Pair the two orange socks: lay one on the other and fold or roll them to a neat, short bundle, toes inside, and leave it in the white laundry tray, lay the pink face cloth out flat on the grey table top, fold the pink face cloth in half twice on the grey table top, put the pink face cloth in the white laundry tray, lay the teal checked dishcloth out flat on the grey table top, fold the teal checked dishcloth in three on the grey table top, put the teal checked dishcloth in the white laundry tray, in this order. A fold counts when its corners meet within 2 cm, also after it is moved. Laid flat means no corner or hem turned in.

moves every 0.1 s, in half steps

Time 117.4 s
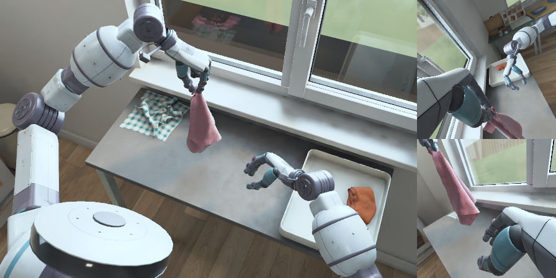C553 R522795429429570499499500600036t522530653i530586655m506586654e598780296 L479727470500600500400500508000t521453653i524431656m509444579e362730446

hold
hold
hold
hold
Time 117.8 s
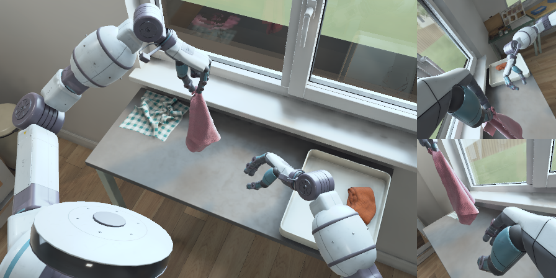C553 R522795429429570499499500600036t522530653i530586655m506586654e598780296 L479727470500600500400500508000t521453653i524431656m509444579e362730446

hold
hold
hold
hold
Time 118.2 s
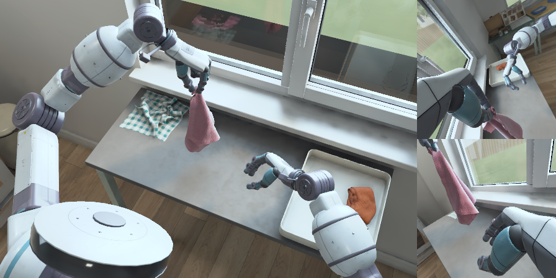C553 R522795429429570499499500600036t522530653i530586655m506586654e598780296 L479727470500600500400500508000t521453653i524431656m509444579e362730446

hold
hold
hold
hold
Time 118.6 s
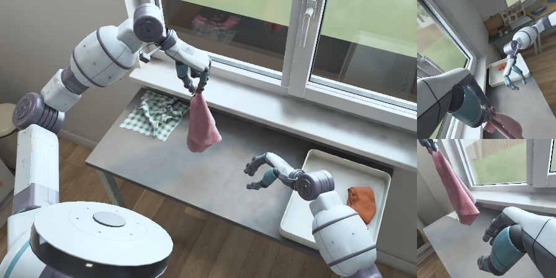C553 R522795429429570499499500600036t522530653i530586655m506586654e598780296 L479727470500600500400500508000t521453653i524431656m509444579e362730446

hold
hold
hold
hold
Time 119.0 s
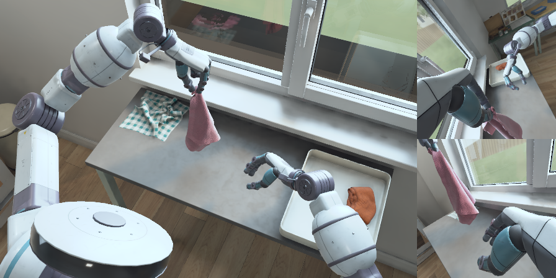C553 R522795429429570499499500600036t522530653i530586655m506586654e598780296 L479727470500600500400500508000t521453653i524431656m509444579e362730446

hold
hold
hold
hold
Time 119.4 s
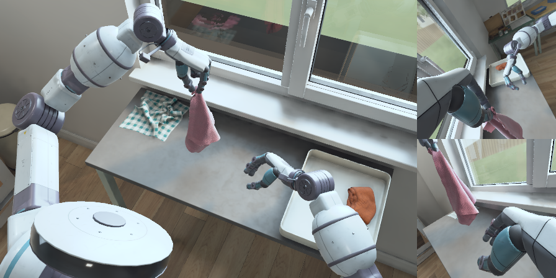C553 R522795429429570499499500600036t522530653i530586655m506586654e598780296 L479727470500600500400500508000t521453653i524431656m509444579e362730446

hold
hold
hold
hold
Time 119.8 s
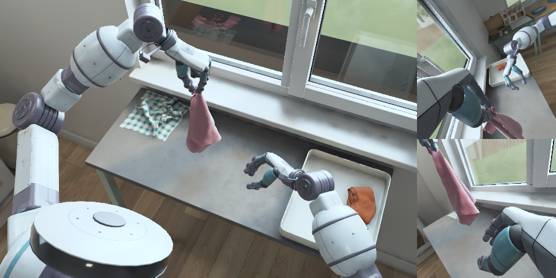C553 R522795429429570499499500600036t522530653i530586655m506586654e598780296 L479727470500600500400500508000t521453653i524431656m509444579e362730446

hold
hold
hold
hold
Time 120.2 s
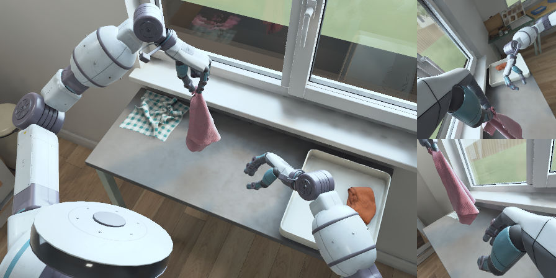C553 R522795429429570499499500600036t522530653i530586655m506586654e598780296 L479727470500600500400500508000t521453653i524431656m509444579e362730446

hold
hold
hold
hold
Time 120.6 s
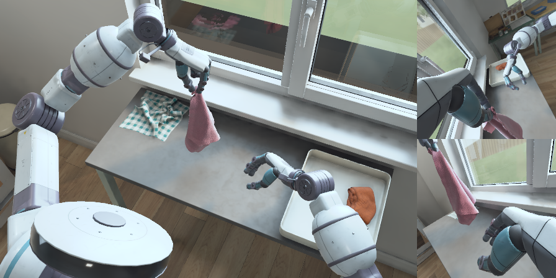C553 R522795429429570499499500600036t522530653i530586655m506586654e598780296 L479727470500600500400500508000t521453653i524431656m509444579e362730446

hold
hold
hold
hold
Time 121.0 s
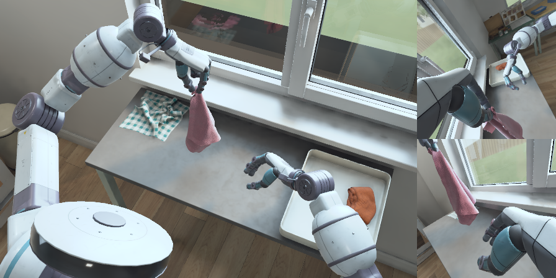C553 R522795429429570499499500600036t522530653i530586655m506586654e598780296 L479727470500600500400500508000t521453653i524431656m509444579e362730446

hold
hold
hold
hold
R488504523499496507500 L500494500
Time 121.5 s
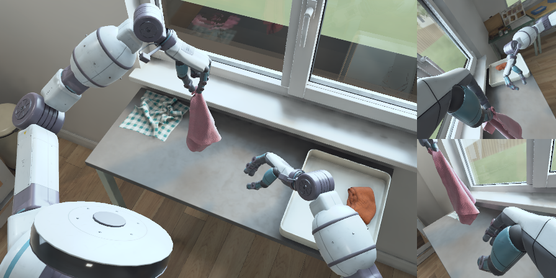C553 R522795429429570499499500600036t522530653i530586655m506586654e598780296 L479727470500600500400500508000t521453653i524431656m509444579e362730446

R475508547498492514500 L500490500
R462512575497488521500 L501486502e497486499
R456514591496486526500 L502484504
R451516599495484528500 L501480502
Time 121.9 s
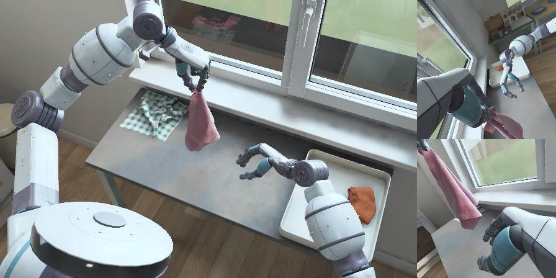C553 R515797442421560491491502600036t522530653i530586655m506586654e591790312 L479724471500600500400500508000t521453653i524431656m509444579e363728446

R449514600496486530500 L500480500
R447516601496486530500e422538614 L499480498
R446516599496486530500 L499482498
R446514599495484528500 L500484500
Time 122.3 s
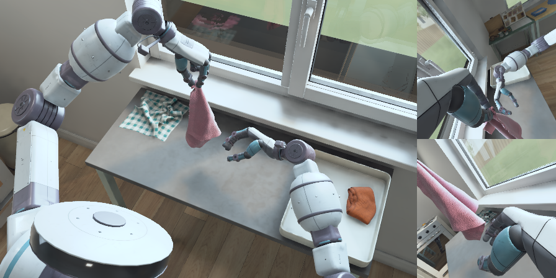C553 R504799462411541480479501598036t522530653i530586655m506586654e575798336 L479720470500600500400500508000t521453653i524431656m509444579e364726446

R446518593495486527500 L499490503
R445514573497490521500 L501488502
R444512545499494516500 L500486500
R446510516 L500488496
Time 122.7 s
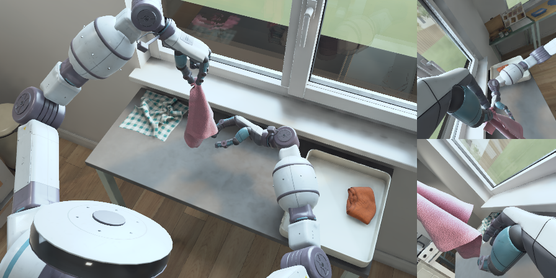C553 R492801477408526471470500595036t522530653i530586655m506586654e558801355 L479718471500600500400500508000t521453653i524431656m509444579e365724447

R448508497499500503500t500501500i500499500m500498500e486512502 L500492496
R453516488t500504500i500495500m500495500e496514491
R460518490m500495500e497516488
R475520494t500504500i500495500m500495500
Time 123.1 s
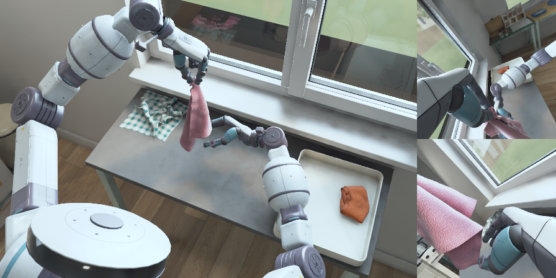C553 R483800475408525471470499595029t522533653i530582655m506582655e556803355 L479717470500600500400500508000t521453653i524431656m509444579e365724447

R488522497t500504500i500495500m500495500
R495522498i500495500m500495500
R495524498t499504500i500495500m500495500
R495524498t499504500i500495500m500495500
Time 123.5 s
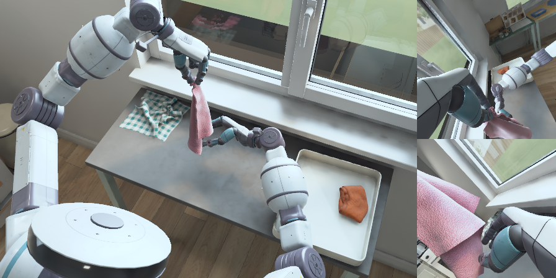C553 R481800475408525471470499595019t522537653i530576655m506576655e556804355 L479717470500600500400500508000t521453653i524431656m509444579e365724447

R504506505500500500500t500504500i500495500m500495500 L505504506
Rt500504500i500495500m500495500
R505506506t500504500i500495500m500495500
Rt500504500i500494500m500495500
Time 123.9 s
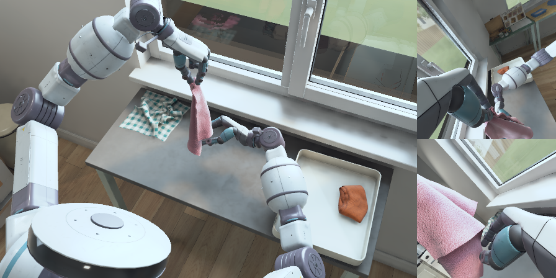C553 R481800475408525471470498595008t521542653i530570655m506570655e555804355 L479717470500600500400500508000t521453653i524431656m509444579e365724447

R502508504498500501500t500504500i500494500m500494500
R502504504500500500500t500504500i500494500m500494500
R502502504t500505500i500494499m500494500e511490499
Rt500505500e522480499
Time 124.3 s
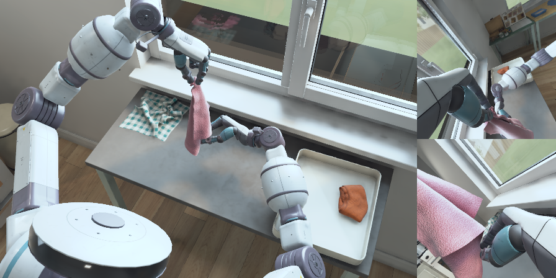C553 R481800475408525471470498595000t522547653i530564655m506563655e556803355 L479717470500600500400500508000t521453653i524431656m509444579e365724447

R503502501t500505500e526474499
Rt500506500e518480501
R501500497t500507499i500497499
Rt500504499m500499499
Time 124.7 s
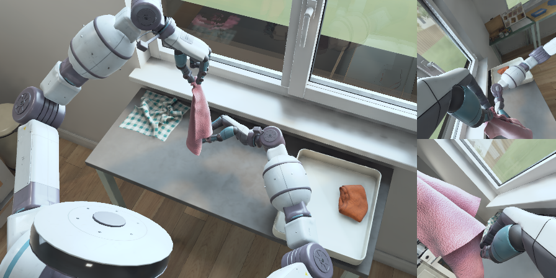C553 R481800475408525471470498595000t521550654i530564655m506561655e560799355 L479717470500600500400500508000t521453653i524431656m509444579e365724447

Rt500506498i500495499m500498499
Ri500494498
R500500500t501512495i499490496m501496498e510488502
Rt502519493i499487495m501494497e528468503
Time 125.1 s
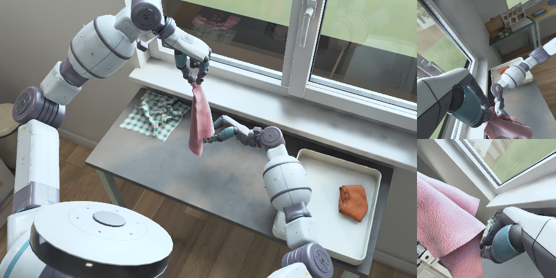C553 R481800476408525471470498595000t521549654i530562654m506560654e560799355 L479717470500600500400500508000t521453653i524431656m509444579e365724447

Re537450505
Re540442506
Re536440508
Re533442509
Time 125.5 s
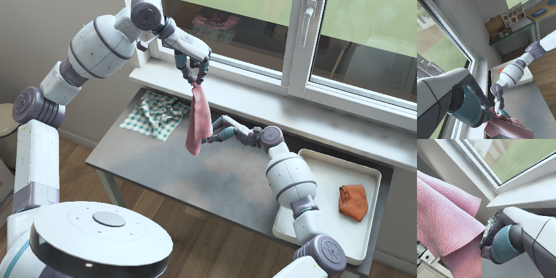C553 R481800475408525471470498595000t520549654i530561654m506559654e568788356 L479717470500600500400500508000t521453653i524431656m509444579e365724447

Re528442509
Re525442511
Re521442512
R501500502e518442511
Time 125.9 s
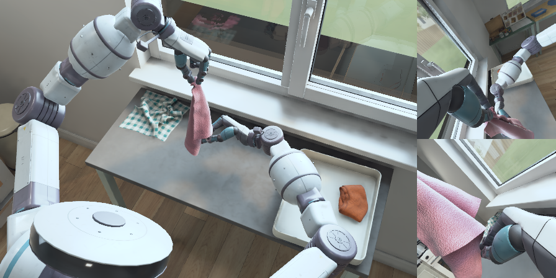C553 R481800475408525471470498595000t520549654i530561654m506559654e573776359 L479717470500600500400500508000t521453653i524431656m509444579e365724447

Re516442515
Re513444514
R502500499
Re503482503 L500500500
